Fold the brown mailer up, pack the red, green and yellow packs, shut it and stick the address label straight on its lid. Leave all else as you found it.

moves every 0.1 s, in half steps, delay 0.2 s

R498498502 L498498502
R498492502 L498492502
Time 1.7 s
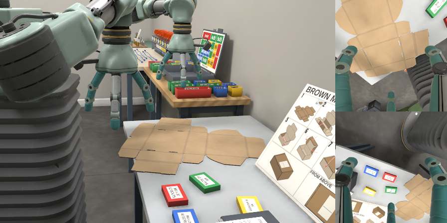C517 R476557428500600500493500600142t500418647i571541647m429541647e453520366 L514558530500600500507500400142t500582647i571459647m429459647e467504583

R498478502e502482502 L496478503e501482496
R498460502e502464502 L496460501e501466496
R496446501e502452502 L496448501e501454496
R496448501e502452502 L496450501e503454496
R496464501e502466502 L498464502e504466497
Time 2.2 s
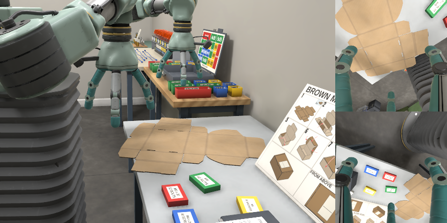C517 R476554428500600500493500600142t500418647i571541647m429541647e453516366 L514555530500600500507500400142t500582647i571459647m429459647e467499583

L498480502
R498492502
hold
hold
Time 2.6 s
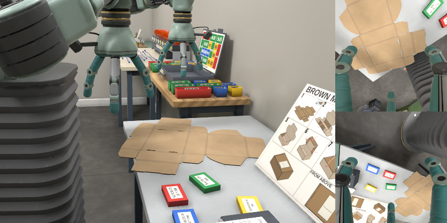C517 R476548428500600500493500600142t500418647i571541647m429541647e453511366 L514549530500600500507500400142t500582647i571459647m429459647e467495583

hold
hold
Re498484500
Re491468495
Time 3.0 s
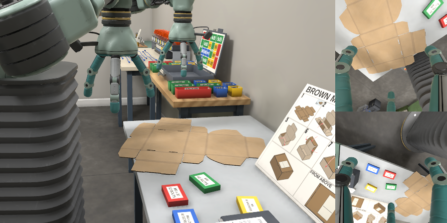C517 R476548428500600500493500600142t500418647i571541647m429541647e453511366 L514549531500600500507500400142t500582647i571459647m429459647e467495583

Re487460492
Re485452494
Re485450496
Re485452496
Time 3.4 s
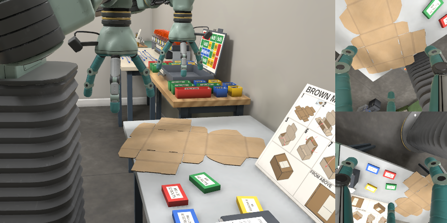C517 R476548428500600500493500600142t500418647i571541647m429541647e452506365 L514549531500600500507500400142t500582647i571459647m429459647e467495583

Re488454500
R500500502506498501500e485470496 L490506503491500505500
R502504502517496504500e480494488 L480518505478500513500
R504506501525492507500 L471528510466500519500
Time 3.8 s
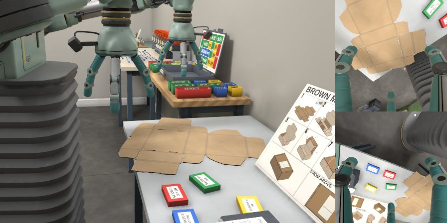C517 R476548428500600501493499600142t500418647i571541647m429541647e449499364 L514549530500600499507499400142t500582647i571459647m429459647e467495584

R504506503531492508500 L467532512459500524500
R506506503533492508500 L466530517457498522500
R506504501535492505500 L466526519457498522500
R506504497535494503500 L466524519454496520500
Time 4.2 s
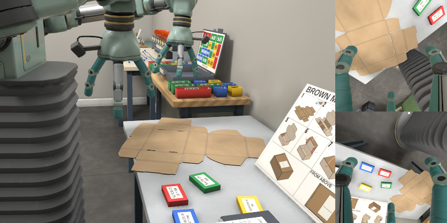C517 R477550429495599515489484598142t500418647i571541647m429541647e444502360 L509554531489597480508481402142t500582647i571459647m429459647e465504591

R506506497535494503500 L468522518454496518500
R505506495535494503500 L470520518454492516500
R505506495536496501500 L472518520453490514500
R505506493536498499500 L473516522453488512500
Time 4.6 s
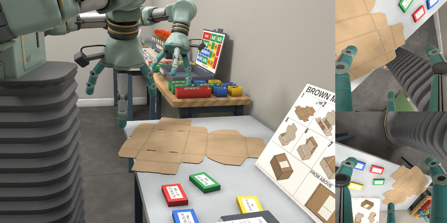C517 R478551429492594533486466593142t500418647i571541647m429541647e439507356 L504558533480588457513459410142t500582647i571459647m429459647e459514600

R503506494536498499500 L475514524453488510500
R501508494536498499500 L475510525453486510500
R501508494536500497500 L479510523453482508500
R501508494536502497500 L481510525455480508500
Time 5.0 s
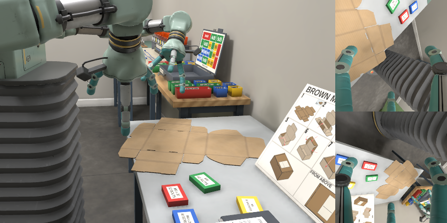C517 R479552429491584553485446583142t500418647i571541647m429541647e432511352 L500560536479571432523436426142t500582647i571459647m429459647e452525608

R501508492536504495500 L483508526456476506500
R499510494536506495500 L485508526458474506500
R497512494534506496500 L487508526460472505500
R497512496533508494500 L491508523461470507500
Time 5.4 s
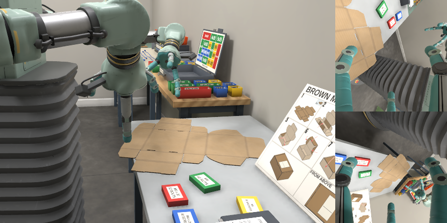C517 R480553428493574567485433573142t500418647i571541647m429541647e425515350 L498561539485554417532423444142t500582647i571459647m429459647e442534615

R498514498531510494500 L495508523463466507500
R498514500531512494500 L497508521465464509500
R498516500529514494500 L496508519467464510500
R498516502527514494500 L498510516469462512500
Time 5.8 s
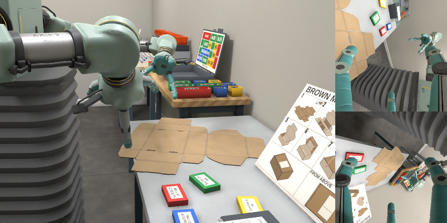C517 R480555428498561579486422561142t500418647i571541647m429541647e419517348 L498562542499536407542416467142t500582647i571459647m429459647e431542619

R500516502524516495500 L502510514472462514500
R501516504521518493500 L503512510474462516500
R503518504521520493500 L505512505474462518500
R503518506519522493500 L504512503474462520500
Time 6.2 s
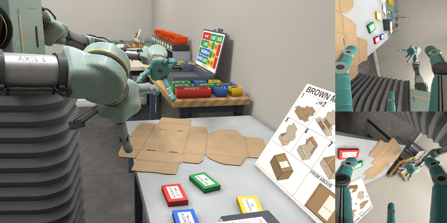C517 R480558429507550587488414550142t500418647i571541647m429541647e414518346 L499564544516521404553416491142t500582647i571459647m429459647e422547622

R505518505517522494500 L504514501475462522500
R507516505515524494500 L502514498477462523500
R508518503513526494500 L501512494477464523500
R510520501509526495500 L501512490477464525500
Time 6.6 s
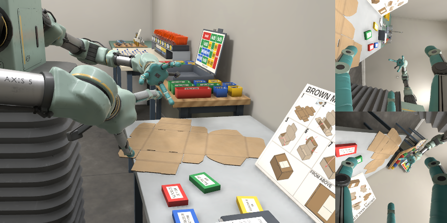C517 R482561429519540590491410542142t500418647i571541647m429541647e410518346 L500566545534511407561422513142t500582647i571459647m429459647e414551624

R512520498507528495500 L500510488475466527500
R514520496505528495500 L500510488475466527500
R516520496503530496500 L498508486476466529500
R517520494499530496500 L498508486476468529500
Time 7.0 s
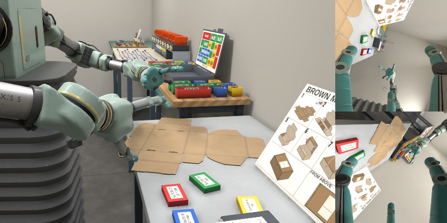C517 R484564429533535588494408539142t500418647i571541647m429541647e407518345 L501568543550505414567435535142t500582647i571459647m429459647e408554624

R517520492497530496500 L496504484476468529500
R519522489496530497500 L494502485476470531500
R520522487494530497500 L494500483476470531500
R520522487492530499500 L492498483476472531500
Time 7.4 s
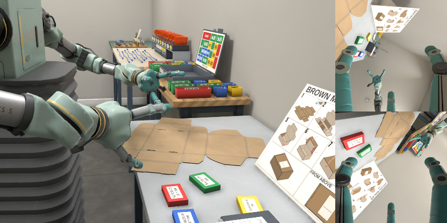C517 R488567428547534581499408540142t500418647i571541647m429541647e406518345 L501569541564503423568452554142t500582647i571459647m429459647e405557623

R520522487490528499500 L492496485474472532500
R517520488490524501500 L492494487478476529500
R511518490490518501500 L495494491483480522500
R507512493492514501500 L495494495488486518500
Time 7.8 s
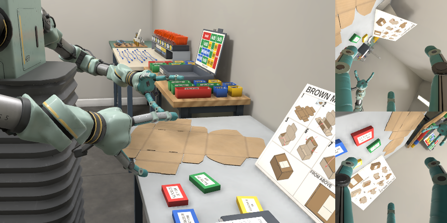C517 R492571426559538571504410544142t500418647i571541647m429541647e406518345 L501569539574506433566472570142t500582647i571459647m429459647e403558623

R507506495496512501500 L497494496492488513500
R508502497496510501500 L496494497492490513500
R506506497494510503500 L497494496492490513500
R505512495491512505500e510504501 L497492496488484520500
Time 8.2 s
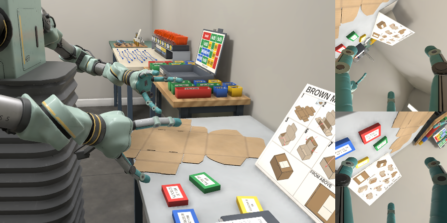C517 R494573424564540565509412546142t500418647i571541647m429541647e407519345 L501568538578509439562483577142t500582647i571459647m429459647e404558623

R509518493489514506500e514504502 L501492496485480526500
R511522492485516508500e518506502 L504494497484476532500
R511524494485516510500e527506503 L510498501485474536500
R510522499485516512500 L517502506489474540500
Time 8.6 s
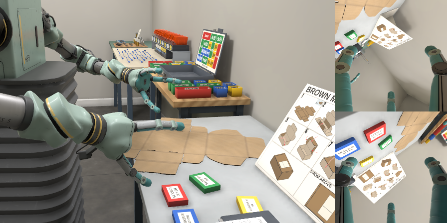C517 R495575423567545559514414550142t500418647i571541647m429541647e409519345 L501568537582514445556495583142t500582647i571459647m429459647e406558622

R508520503485514512500e537504505 L523508509491474541500
R507520507486512514500e545496506 L530516514496476543500
R506518513486510514500 L534522516498478543500
R505516520486506516500 L539528517502480544500
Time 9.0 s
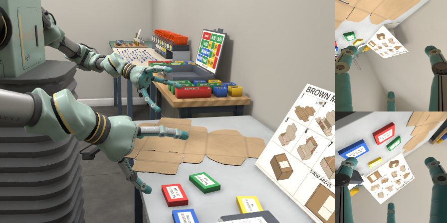C517 R497580423568554549524420555142t500418647i571541647m429541647e413520346 L505569539585530456543511590142t500582647i571459647m429459647e413556621

R501516526488504518500 L543530517504482544500
R498514533488500520500 L542534513504482546500
R495512539490498519500e571478521 L544534510504484546500
R494508549490494519500 L541534507504486548500
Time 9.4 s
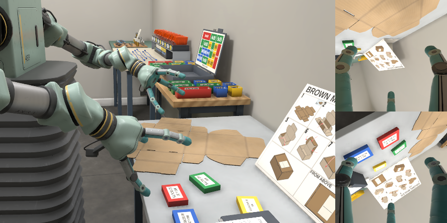C517 R498583426564563544532426559142t500418647i571541647m429541647e421519348 L512575542579549465530519594142t500582647i571459647m429459647e423553619

R493506557493492521500 L539532503502488548500
R491502566493490523500 L534530496502488548500
R488500574493486523500e584482541 L531524490502490548500
R483496583493484523500 L526520484503492550500
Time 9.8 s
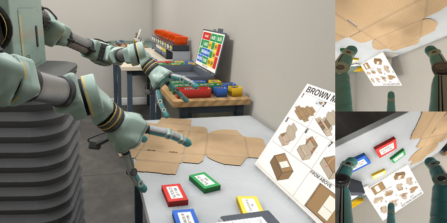C517 R497585436553573543538434564142t500418647i571541647m429541647e432515353 L519582542564571472515525596142t500582647i571459647m429459647e435549614

R480494589495480523500 L523514479503494550500
R474490594495478523500 L518508469501496550500
R472488596493476523500 L513504462501496550500
R466486597491476523500 L510496456501498550500
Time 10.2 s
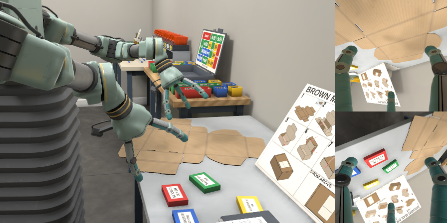C517 R494585448541579545539440570142t500418647i571541647m429541647e446512360 L522585540547584474506526596142t500582647i571459647m429459647e447544607

R463486598491476523500 L506488453501498550500
R456486597489476522500 L503480445501500550500
R452486595487476520500e584444604 L498472438500502548500
R448486592484476518500e580440615 L495464430500504548500
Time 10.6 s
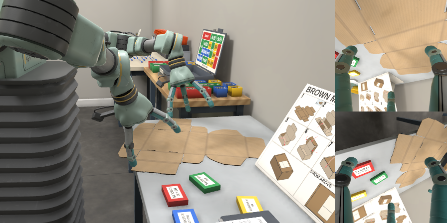C517 R488583463525586545537448577142t500418647i571541647m429541647e460505373 L523585533522594474497527596142t500582647i571459647m429459647e459537596

R448486582482476517500e570442616 L491458431500504544500
R460488560485482512500 L493464446498502533500
R476494533491490507500 L494476469
R488496514 L494490489499500508500
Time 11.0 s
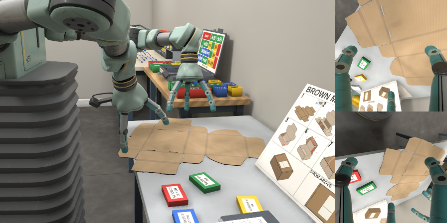C517 R480582476511591540531459586142t500418647i571541647m429541647e471496390 L522580522498597474493526596142t500582647i571459647m429459647e469529583

L496494497
hold
hold
hold
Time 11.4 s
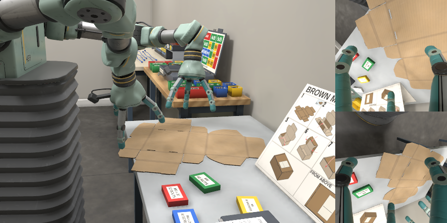C517 R479581477510592538530461587142t500418647i571541647m429541647e472494392 L521579520495596474492526596142t500582647i571459647m429459647e470528581

hold
hold
R496496501 L496496501
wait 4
B499503499
B498511494
B496524488
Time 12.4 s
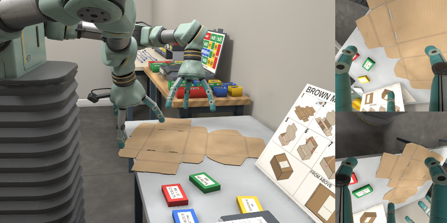C517 R479581477510592538530461587142t500418647i571541647m429541647e472494393 L521579521495596474492526596142t500582647i571459647m429459647e470528581

B494537482
B491548478
B490556474
B489562471
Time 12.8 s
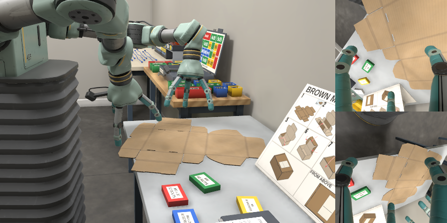C517 R475581486511592538534460585142t500418647i571541647m429541647e465494403 L520579527494596474497526597142t500582647i571459647m429459647e471528591

L498498498 B489564469
B489564469
B490561470
B491556473
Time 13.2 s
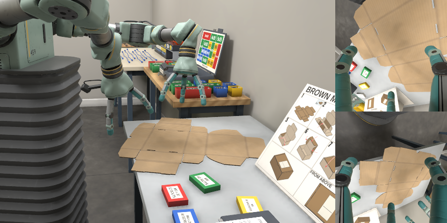C517 R468581505515592537542461582142t500418647i571541647m429541647e450494421 L516579542491596474505526596142t500582647i571459647m429459647e473528608

B492548477
B494538482
B496526487
B498512494
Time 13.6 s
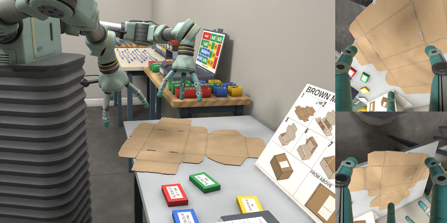C517 R465581521517592535548461579142t500418647i571541647m429541647e441494437 L515579555489596475512527596142t500582647i571459647m429459647e477528622

hold
hold
hold
hold
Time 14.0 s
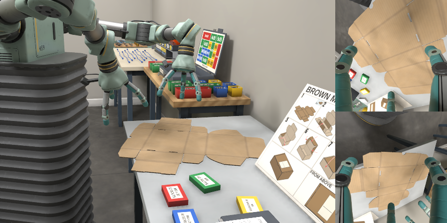C517 R464581520518592536548461578142t500418647i571541647m429541647e439495439 L515579554489596475513526596142t500582647i571459647m429459647e478528624

hold
hold
hold
hold
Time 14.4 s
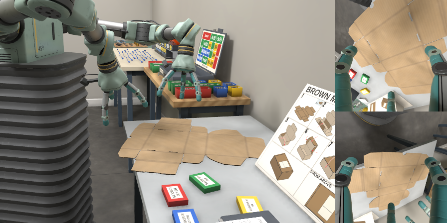C517 R464581521518592535548461578142t500418647i571541647m429541647e440494439 L515579554489596475513526596142t500582647i571459647m429459647e478528624

hold
hold
hold
L504540497509500495500
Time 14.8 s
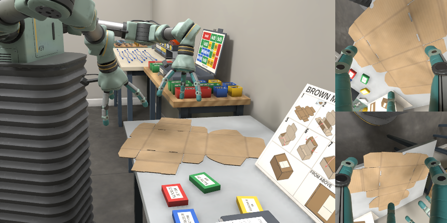C517 R464581521518592535548461578142t500418647i571541647m429541647e440494439 L515579554489596475513526596142t500582647i571459647m429459647e478528624

L509584493519500491500
L513622488527502488500
L514634486528502486500
L514640486530502486500
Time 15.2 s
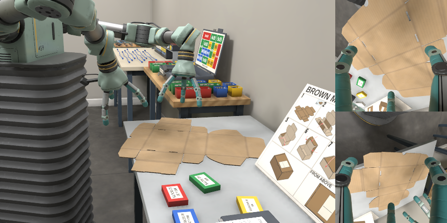C517 R464581521518592535548461578142t500418647i571541647m429541647e440494439 L516589553492598482513519597142t500582647i571459647m429459647e478532620

L513636488528502486500
L509614493521502489500
L504588497
L500558500505500495500
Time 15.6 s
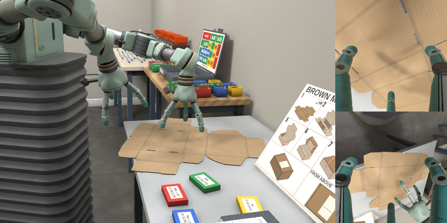C517 R464581521518592535548461578142t500418647i571541647m429541647e440494439 L519610552498600498515503599142t500582647i571459647m429459647e476542608

L498540500
L494520485
L492510469
L488510453
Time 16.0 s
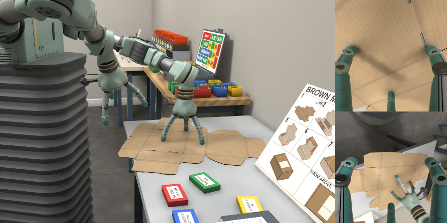C517 R464581521518592535548461578142t500418647i571541647m429541647e440494439 L520618551501600500515500599142t500583646i572460646m429460647e475546605

L487510445
L488510457t500497501i497497501m501498500
L488506473
L490494489t500496502i496497501m502497501
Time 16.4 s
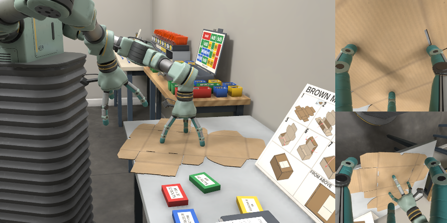C517 R464581521518592535548461578142t500418647i571541647m429541647e440494440 L519618545500600500515500599142t500584646i574461646m427461646e474546599

L494476499t500496502i495497501
L495442509t500496502m503497501
L501406520
L502380530t500501500i501501500m501501500
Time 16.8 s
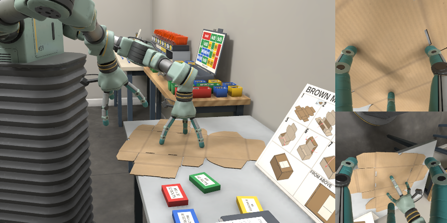C517 R464581521517592535548461578142t500418647i571541647m429541647e440494439 L518616543500600500516500599142t500581647i570457647m429458647e475545598

L500376532t500502499i502502500m500502500
L499408526
L500446516
L499478506
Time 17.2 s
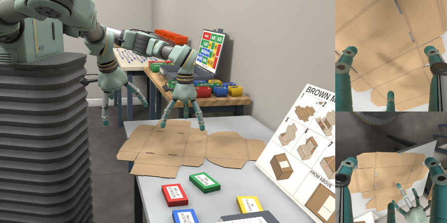C517 R464581521518592535548461578142t500418647i571541647m429541647e440494439 L519598548501600500515500599142t500582647i571459647m430459647e478535606

hold
hold
hold
hold
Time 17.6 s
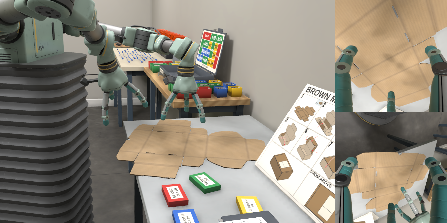C517 R464581521518592535548461578142t500418647i571541647m429541647e440494439 L519596548500600500515500599142t500582647i571459647m430459647e478534606

hold
L496496503
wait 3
Lt500494503i497501501m502502501
Lt500472509i485507506m514509506
Lt500439509i464517510m534520510
Lt500415495i454522509m545526508
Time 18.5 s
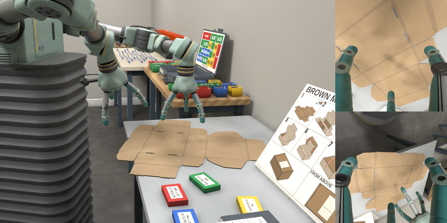C517 R464581521518592535548461578142t500418647i571541647m429541647e440494439 L519595549500600500515500599127t500566653i564462650m436463650e478534607

Lt500412474i457522504m540523504
Li473514500m525515500
hold
Lt500495497i494503498m506504498
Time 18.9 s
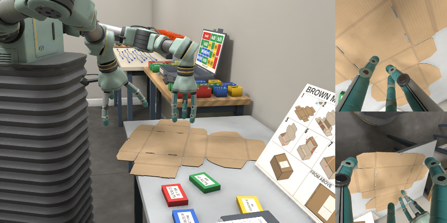C517 R464581521518592535548461578142t500418647i571541647m429541647e440494439 L519595549500600500515500599036t500471634i519484657m478488657e478534607

Lt500507505i491506492m512507490
Lt500519512i495506475m507504476
Lt500523511i498505460m500500459
Lt500523510i505501462m494496465
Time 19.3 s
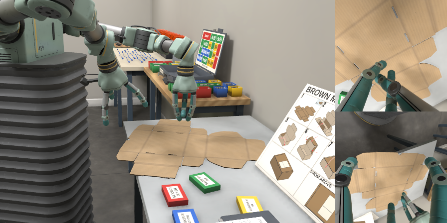C517 R464581521518592535548461578142t500418647i571541647m429541647e440494439 L519595549500600500515500599015t500476637i508492648m491495647e478534607

Lt500519508i505497476
Lt500514507i501496488m499497487
Lt500506502i504497497m498498494
Li503498497
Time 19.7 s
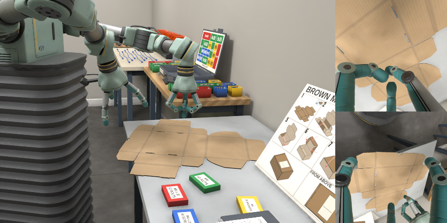C517 R464581521518592535548461578142t500418647i571541647m429541647e440494439 L519595549500600500515500599008t500497646i514492612m485492612e478534607

Rt500506503i497499501m502499501 Li502499497
Rt500534510i486493506m513492506
Rt500566508i466483510m533481510 Li500500499
Rt500590492i455478509m545473508
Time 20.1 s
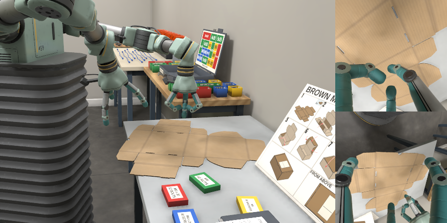C517 R464581521518592535548461578137t500427651i567539648m432539648e440494439 L519595549500600500515500599009t500500647i517490609m484491608e478534607

Rt500583475i458479504m541476504
hold
Ri486493499
Rt500506495i493497499m506496499
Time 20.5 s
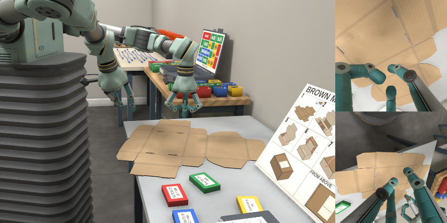C517 R464581521518592535548461578038t500525637i522517657m476513657e440494439 L519595549500600500515500599009t500500647i517490609m484491608e478534607

Rt500497502i488492490m511493491
Rt500480512i494493475m507496475
Rt500472514i498495459m504499459
Ri506500463m494505461
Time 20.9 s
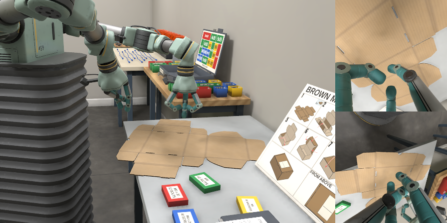C517 R464581521518592535548461578015t500526636i507507647m491505647e440494439 L519595549500600500515500599009t500500647i517490609m484491608e478534607

Rt500483508i507505473m493506474
Rt500489506i502504488m499504489
Rt500493502i504503495m497502497
Rm499501498
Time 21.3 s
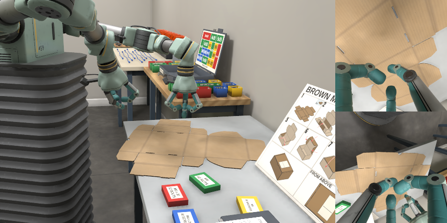C517 R464581521518592535548461578011t500505645i515508610m485509610e440494439 L519595549500600500515500599009t500500647i517490609m484491608e478534607

R495514507500502498500 L494514501495500505500
R488542518500506498500 L486544500484498514500
R479568527501510496500 L478576499473496524500
R476584533501512496500 L471596498465496529500
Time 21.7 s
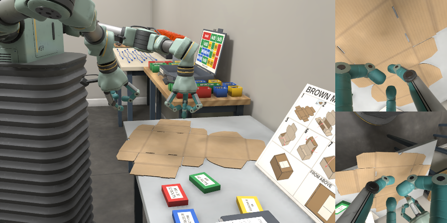C517 R464583521518592535549460578010t500500647i517510608m484510608e441496440 L518597548498600498515503599009t500500647i517490609m484491608e478535607

R474590536503514494500 L474596499469496526500
R475592538503514494500 L480586499478498517500
R474594534503514494500 L488564500
R478594529503514494500 L494538499
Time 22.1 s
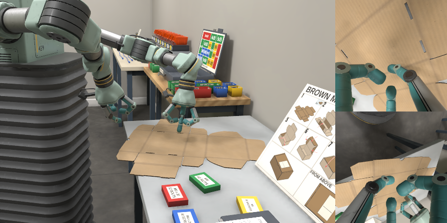C517 R461597526523591535553458574010t500500647i517510608m484510608e446513443 L515612548484597482512520597009t500500647i517490609m484491608e475547609

R483596520501512496500 L494524503
R490598513502512498500 L495522507
R495584507 L492532513
R496554503 L490542513t500503502
